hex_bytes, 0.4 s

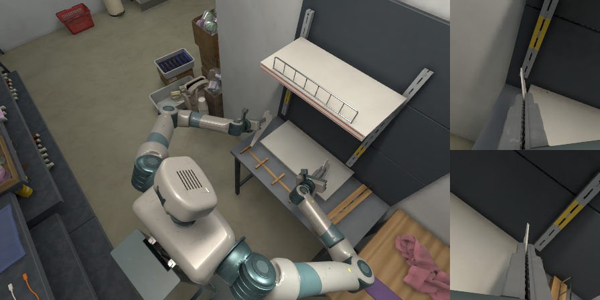R 447 1114 544, 64 39 66, 76 -39 -51, 2. L 173 1116 872, 63 51 59, 78 -39 -50, 2. Base. Camera 1343, -4 86 52, 100 4 0

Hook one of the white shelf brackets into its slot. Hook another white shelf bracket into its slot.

94FA1A88F7DB5E1AFBFFFA1489F8638465E1B00FFF800800800
